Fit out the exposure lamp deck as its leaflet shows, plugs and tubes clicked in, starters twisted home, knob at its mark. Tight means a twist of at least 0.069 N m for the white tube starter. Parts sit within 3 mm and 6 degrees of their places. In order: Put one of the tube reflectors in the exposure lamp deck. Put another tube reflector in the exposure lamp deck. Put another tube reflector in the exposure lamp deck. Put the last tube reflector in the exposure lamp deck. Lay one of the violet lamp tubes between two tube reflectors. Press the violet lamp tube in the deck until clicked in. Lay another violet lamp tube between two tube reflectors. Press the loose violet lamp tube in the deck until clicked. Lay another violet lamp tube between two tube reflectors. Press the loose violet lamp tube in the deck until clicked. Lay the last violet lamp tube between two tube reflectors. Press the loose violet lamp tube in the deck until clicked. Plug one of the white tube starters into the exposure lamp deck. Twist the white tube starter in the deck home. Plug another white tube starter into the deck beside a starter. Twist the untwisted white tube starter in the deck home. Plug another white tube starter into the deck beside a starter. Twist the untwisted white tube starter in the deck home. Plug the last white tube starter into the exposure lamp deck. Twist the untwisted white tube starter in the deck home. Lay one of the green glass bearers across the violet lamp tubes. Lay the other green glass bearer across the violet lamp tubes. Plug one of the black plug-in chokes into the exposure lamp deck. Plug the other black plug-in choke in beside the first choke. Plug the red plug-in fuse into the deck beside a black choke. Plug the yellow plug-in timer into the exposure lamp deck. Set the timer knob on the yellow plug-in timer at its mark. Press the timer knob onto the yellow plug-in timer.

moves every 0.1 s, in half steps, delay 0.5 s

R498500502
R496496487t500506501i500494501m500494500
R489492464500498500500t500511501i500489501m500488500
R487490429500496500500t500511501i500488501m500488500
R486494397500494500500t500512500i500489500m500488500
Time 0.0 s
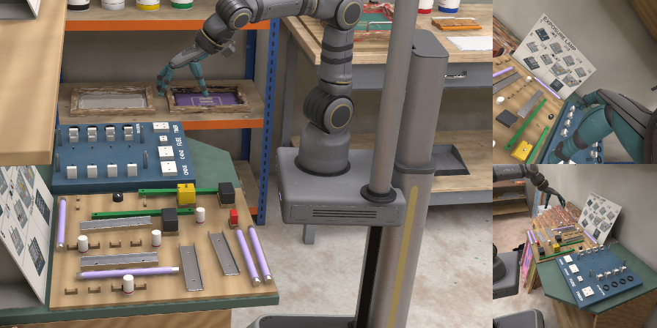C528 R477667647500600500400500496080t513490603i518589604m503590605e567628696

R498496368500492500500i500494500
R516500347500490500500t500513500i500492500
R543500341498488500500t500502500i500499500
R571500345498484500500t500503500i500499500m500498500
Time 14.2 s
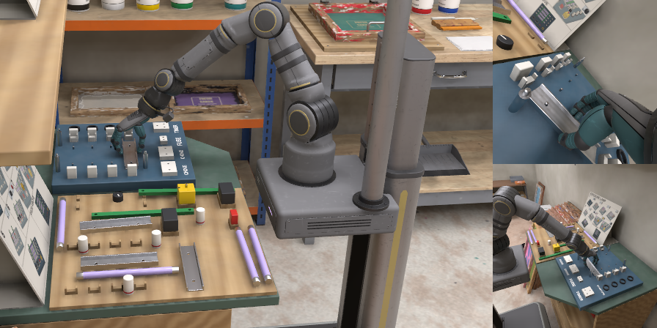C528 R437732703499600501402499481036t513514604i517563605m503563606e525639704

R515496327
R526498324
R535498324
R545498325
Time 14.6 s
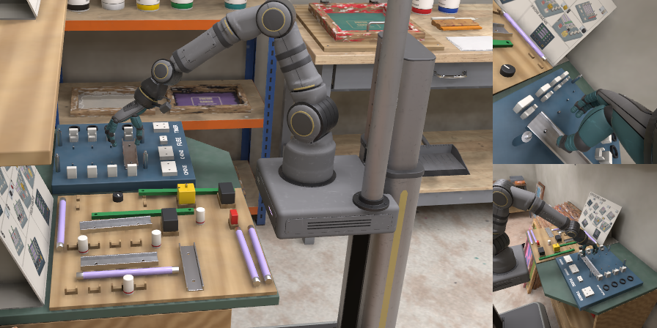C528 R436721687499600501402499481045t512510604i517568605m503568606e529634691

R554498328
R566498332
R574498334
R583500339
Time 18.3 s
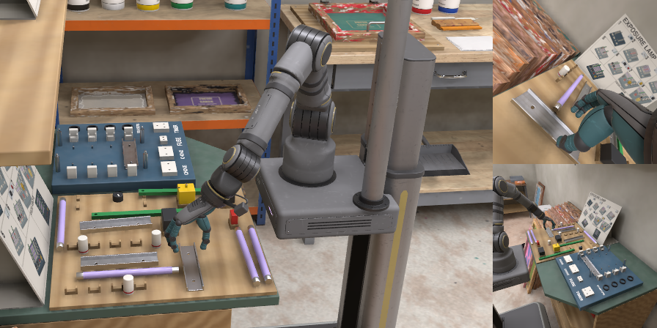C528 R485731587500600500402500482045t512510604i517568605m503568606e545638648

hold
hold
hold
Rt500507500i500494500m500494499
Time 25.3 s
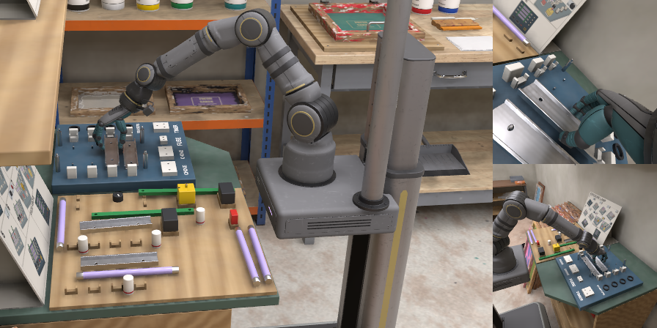C528 R425730704499600496401499483031t513517604i518561605m503562605e517644702

hold
R500510500
R500518500498500499500
R500524500
R500520500
R500514500
hold
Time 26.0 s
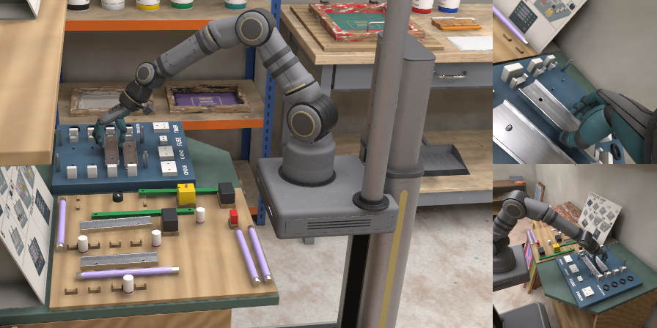C528 R425730704499600497401498483031t513517604i518561605m503562605e517644701

hold
hold
hold
Rt501507499i499495499m500497499
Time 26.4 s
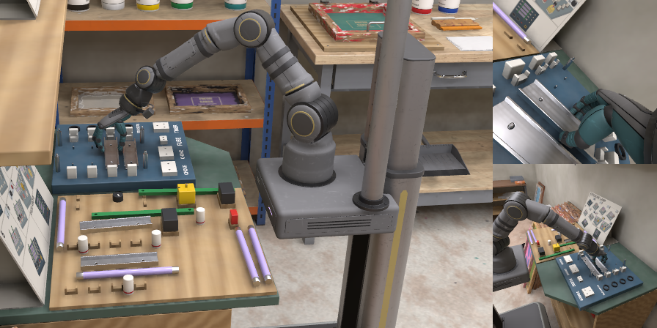C528 R425733704499600496401499483031t513517604i518561605m503562605e516645703

R500502500t500501500i500499500m500499500
R498502499t500499500i500501500m500501500
R498496499t500499500i500502500m500502500
R499472498t500498500i500502500m500503500
R501446490500494500500t500497500i500503500m500503500
R507428458500482500500
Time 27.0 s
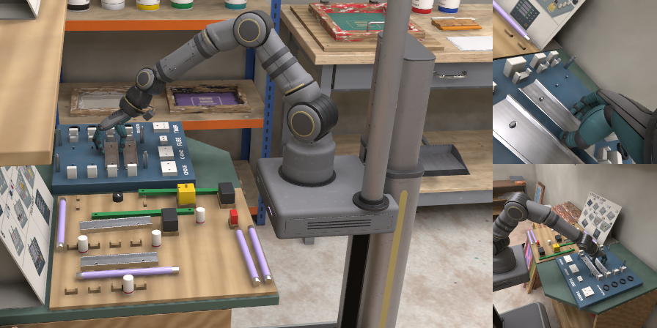C528 R425734704499600496401499483031t513517604i518561605m503562605e516645703

R513428422500464500500i500503500
R521446389500446500500
R525468370500432500500i500501500
R527486364502422501500
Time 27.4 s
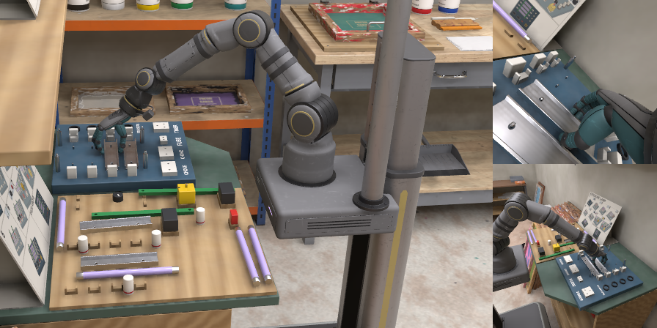C528 R425732704499600496401499483036t512515604i518563606m503564605e517644702

R526496366502418501500
R525498370502418501500
R523498375500418500500
R525500378500418500500
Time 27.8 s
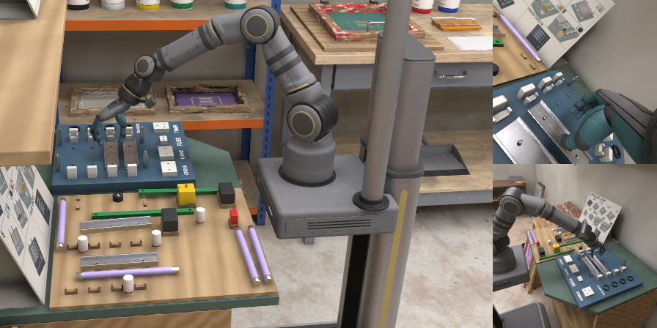C528 R426722694500600497405498468040t512513604i518566606m503566605e520641699

R525500378500418500500
R525500378502420501500
R525500378502424501500
R524500382499428502500
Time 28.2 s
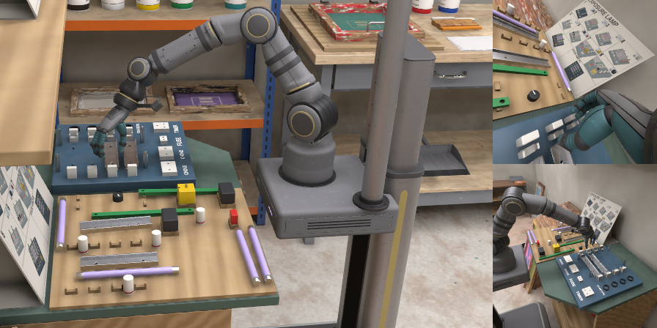C528 R431721670501600498432499426041t512512604i518566606m503566605e517643699

R522500386499434502500
R522504394499442502500
R520510401500450500500
R516524419500462500500
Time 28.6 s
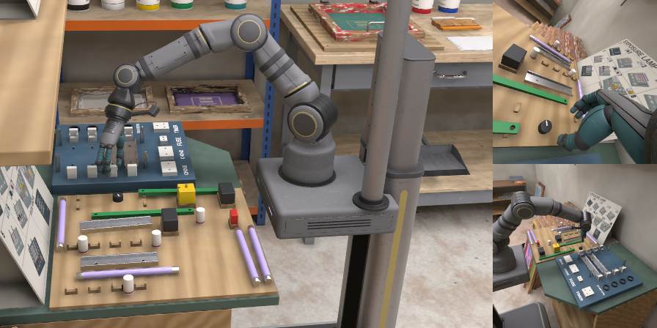C528 R435721652501600499467500406041t512512604i518566606m503566605e511647697

R512536439500472500500
R507542462
R503538482
R502526494
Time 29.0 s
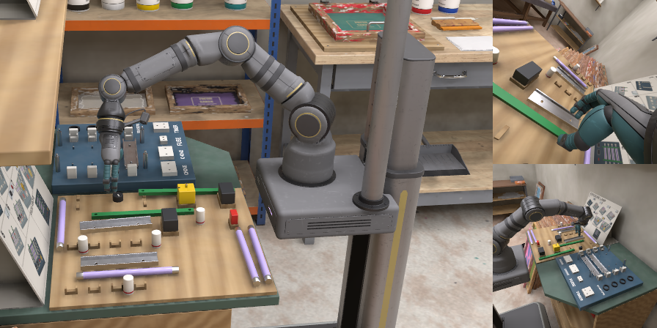C528 R439721632500600500508500400041t512512604i518566606m503566605e502655687

R500514500
hold
hold
hold
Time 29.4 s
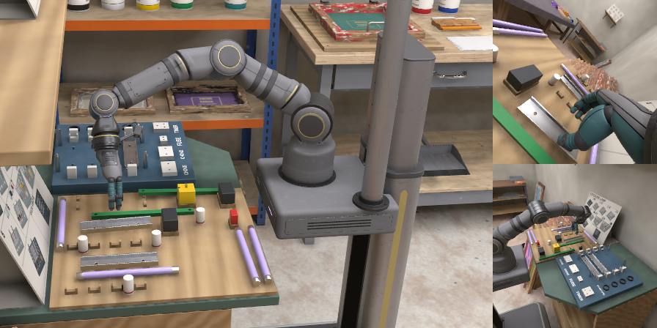C528 R441727622500600500523500403041t512512604i518566606m503566605e498661683

hold
hold
R500514500t500498500i500502500m500503500
R502530501
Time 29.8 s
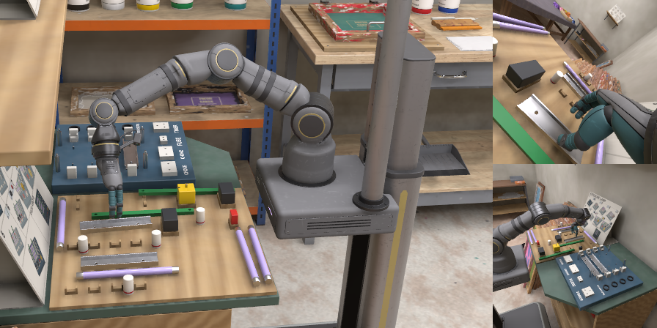C528 R441729621500600500524500403041t512512604i518566606m503566605e497662683

R502544501
R499546502
R499540502
R499530502
R499518502
hold
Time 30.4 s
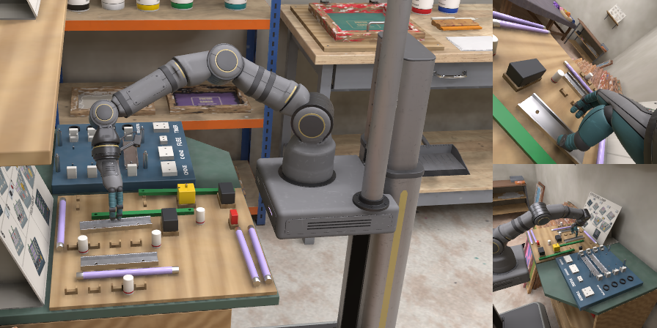C528 R441731621500600500524500403043t512511604i518568606m503568605e497662683

hold
hold
hold
R500500500t500506500i500494500m500494500
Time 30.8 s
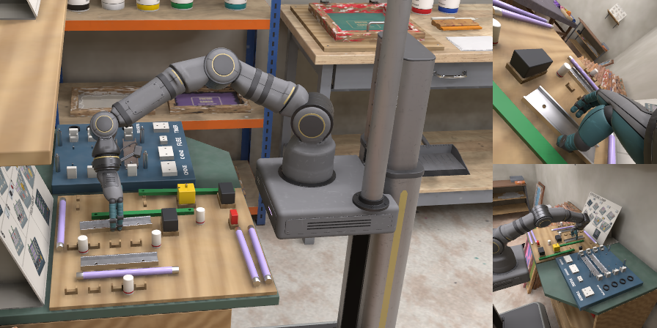C528 R441738621500600500524500403045t512511604i518568606m503569605e495665683

Ri500489500m500489500
Ri500495500m500495500
Rt500504500i500495500m500494500
Ri500497499m500499499
R499496502t501509499i500494499m501498499
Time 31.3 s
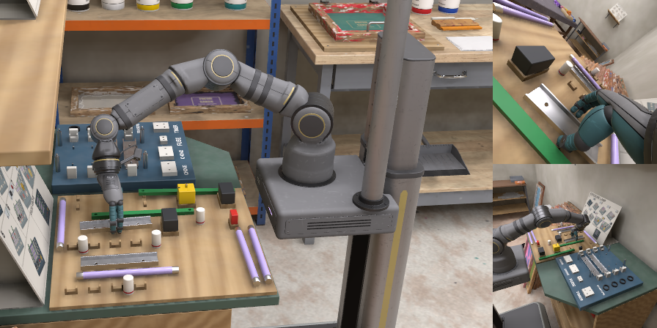C528 R441739621500600500524500403044t512511604i518568606m503568605e495666683

R501478502t501514497i499491498m501497499
R498454506500502500500t501514497m500496499
R495424517500510500500t501515497i499490498m500494499
R487406536500520500500
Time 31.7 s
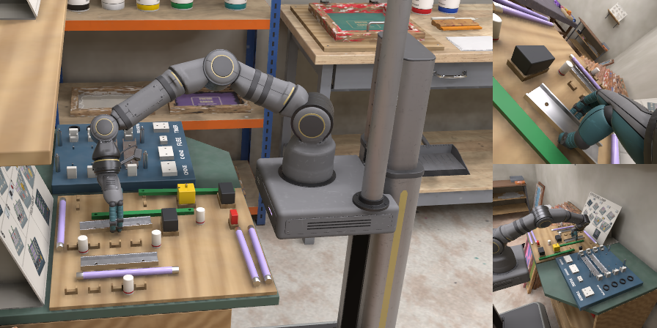C528 R441739621500600500523500403033t512515605i518561606m503561606e495666683

R474408572500538500500
R464424606500556500500
R455452628500572500500
R452476636500580500500
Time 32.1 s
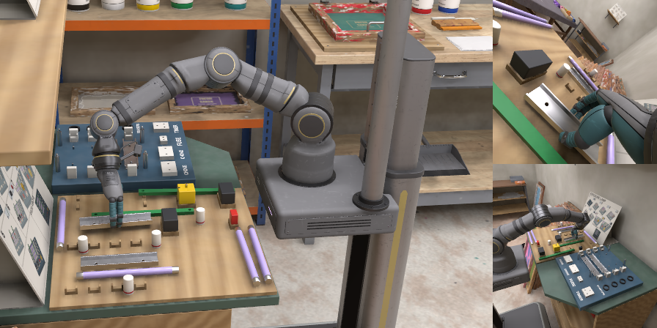C528 R441735622500600500523500403031t512516604i517560605m503561605e496664683

R453490632500584500500
R455496628500584500500
R456498625500586500500
R456500625500586500500
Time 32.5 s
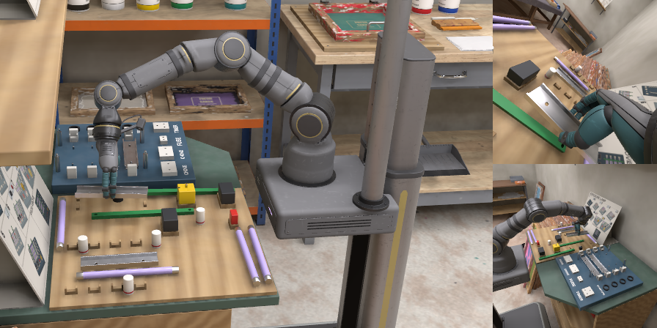C528 R436722633500600500501500400031t513516604i517560606m503560606e501656688

R456500623500584500500
R456498623500582500500
R458498619502576501500
R458498617501572502500
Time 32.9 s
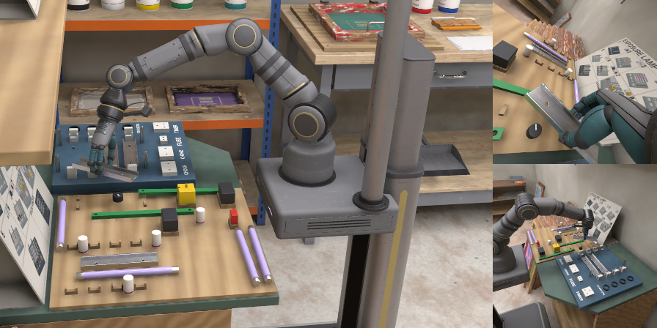C528 R429720654500600500456500410031t513516604i517560606m503560606e509648695

R460502609501562502500
R463510602502554501500
R470522585500542500500
R476534566500532500500
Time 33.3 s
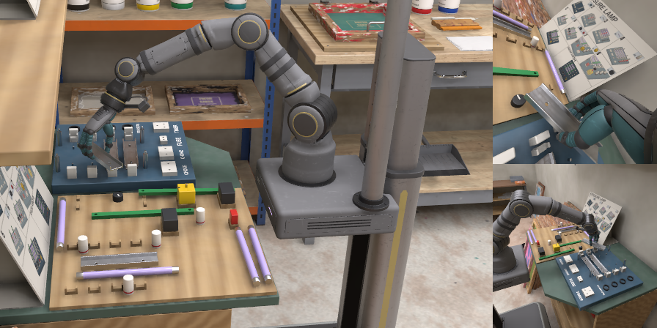C528 R421720677501600500417500444031t513516604i517560606m503560606e514644696

R485542542
R494542521502510501500
R498530508
hold
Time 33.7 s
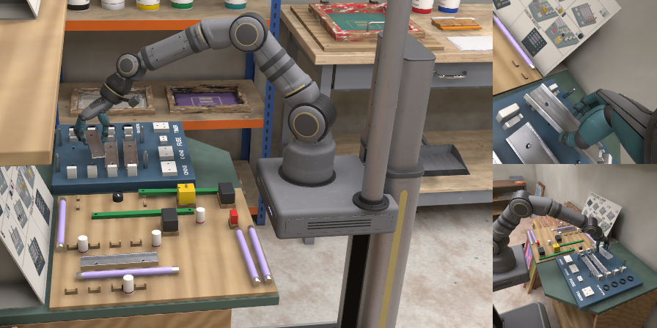C528 R415720692500600500404500471031t513516604i517560606m503560606e513645696

hold
hold
hold
hold
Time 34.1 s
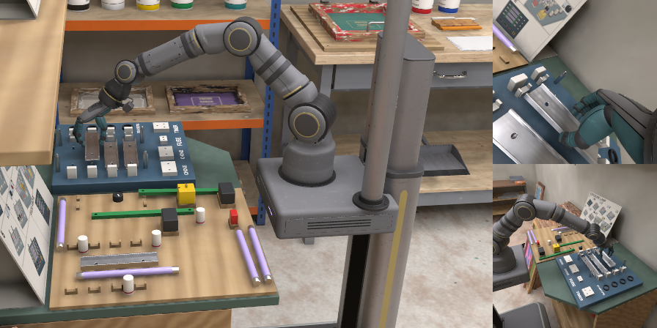C528 R413727698500600500402500482031t513516604i517560606m503560606e510648697

hold
R500514500499498504500
R500528500498498506500
R500534500496498505500
R500530500
R500518500
hold
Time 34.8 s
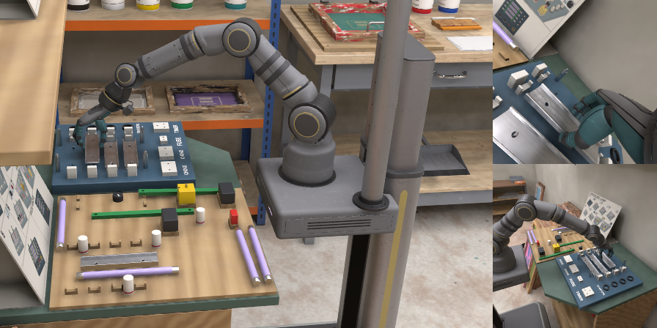C528 R413728699500600500402500482031t513516604i517560606m503560606e509649697

hold
hold
R500500500
hold
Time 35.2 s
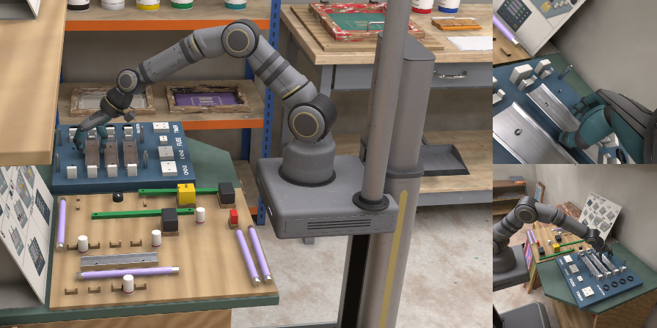C528 R413733698498600499402497481031t513516604i517560606m503560606e508651699

hold
R500502500t500507499i500495499m500497499
Rt501500500i500499500m500499500
Rt500499500i500501500m500501500
R498496499t500499500i500502500m500502500
R499472498500498500500t500498500i500502500m500503500
R501446490500496500500t500497500i500503500m500503500
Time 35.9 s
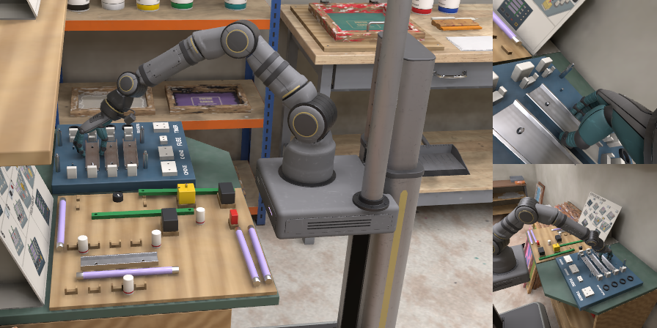C528 R413734698497600499402497481031t512516605i517560606m503560606e508651699

R512428462502488501500t500496500i500503500m500504500
R523428425502478501500t500499500i500504500
R537446386500464500500i500502500
R546466357500450500500
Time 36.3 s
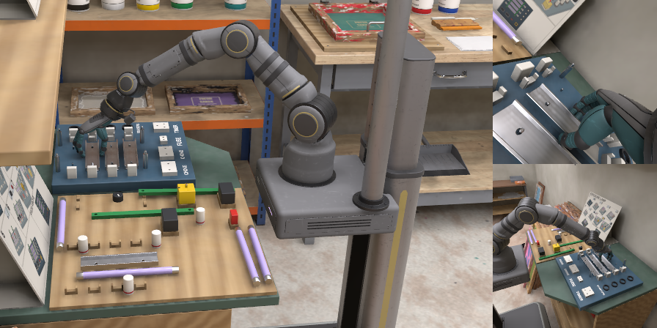C528 R413734698498600499402497481035t513514605i518562606m503562606e508651699

R551484340500440500500
R553494332500434500500
R554498330500428500500
R554500330500426500500
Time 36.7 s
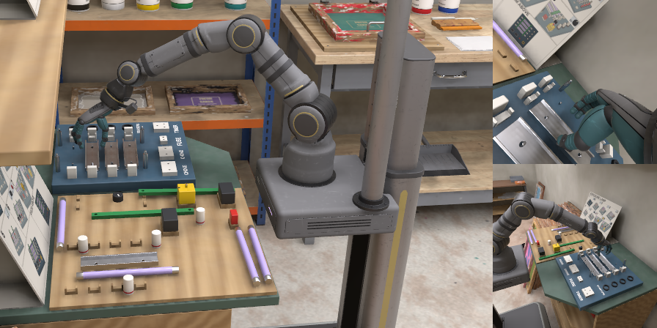C528 R415723691497600499404497474041t512512605i518566606m503566606e511647697

R553500332500422500500
R553500332500422500500
R553498332500422500500
R555498333500424500500
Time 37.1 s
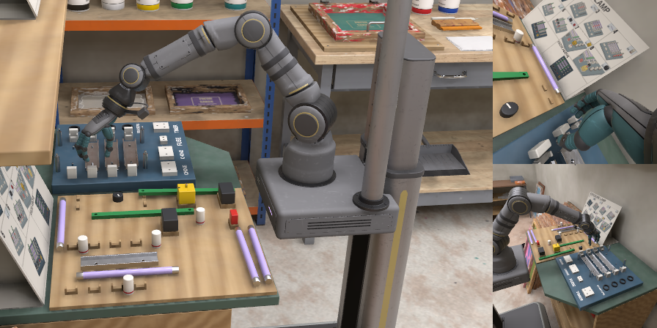C528 R423721666497600499417497444041t512512605i518566606m503567606e515643694

R554500337500428500500
R552500344500432500500
R547500353500440500500
R543500365499448502500
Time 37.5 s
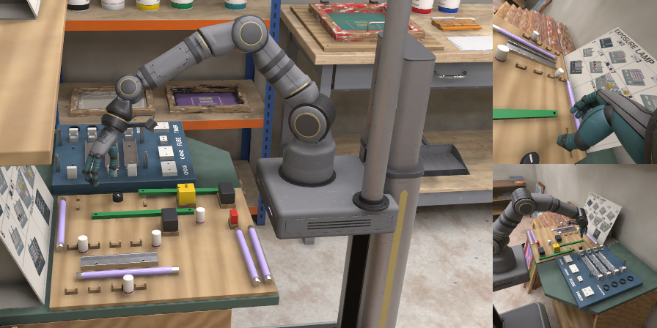C528 R432721638498600499448498414041t513512605i518566606m503567606e512645691

R539504380498458501500
R534510395498466501500
R527524418498476499500
R520536441500484500500
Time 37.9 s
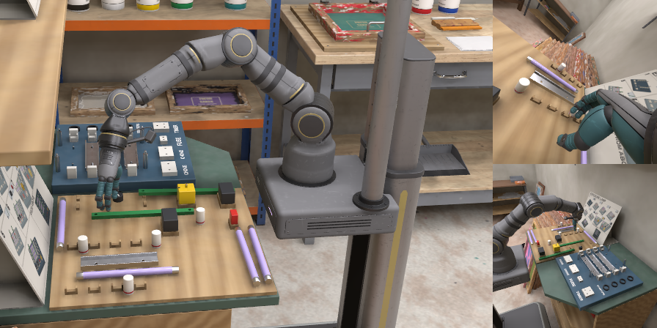C528 R440721612499600498486498401041t513512605i518566606m503567606e505651682

R512540466500490500500
R505538485
R502526494
R500514500
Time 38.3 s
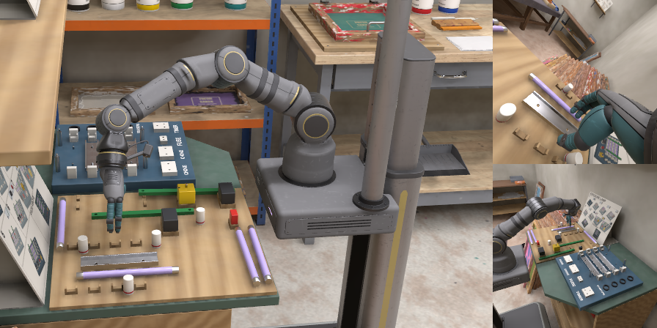C528 R446722593498600498510498401041t513512605i518566606m503567606e500659671

hold
hold
hold
hold
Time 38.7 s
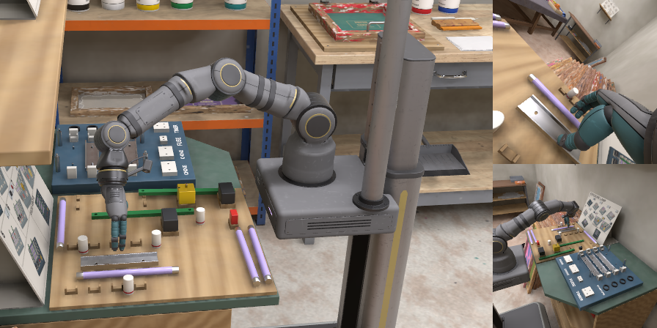C528 R448729586499600498516498401041t513512605i518566606m503567606e498665665

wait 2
R499514502502498499500t500498500i500502500m500502500
R500530500505496497500
R498544499505494497500
R498546499
R499538502
